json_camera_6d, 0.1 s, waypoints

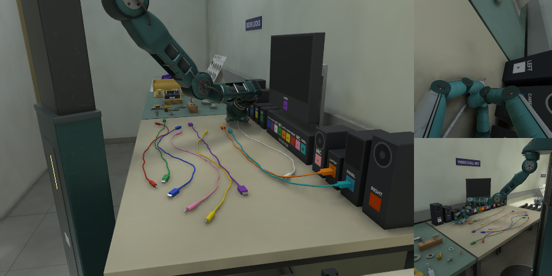R 143 -97 1412, 12 24 96, 88 -48 1, 11, tips 0 -7 142, -13 -8 128, -16 9 152. Base. Camera 1210, -3 -95 -30
{"arm": {"position": [0.143, -0.097, 1.412], "rotation": [-0.465, -0.844, 0.266, 0.877, -0.480, 0.013], "gripper": 0.011, "thumb": [0.000, -0.007, 0.142], "index": [-0.013, -0.008, 0.128], "middle": [-0.016, 0.009, 0.152]}, "base": [0.000, 0.000, 0.000]}

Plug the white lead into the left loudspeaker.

{"arm": {"position": [0.141, -0.106, 1.399], "rotation": [-0.458, -0.835, 0.306, 0.882, -0.470, 0.037], "gripper": 0.009, "thumb": [0.000, -0.007, 0.143], "index": [-0.009, -0.006, 0.132], "middle": [-0.014, 0.009, 0.152]}, "base": [0.000, 0.000, 0.000]}
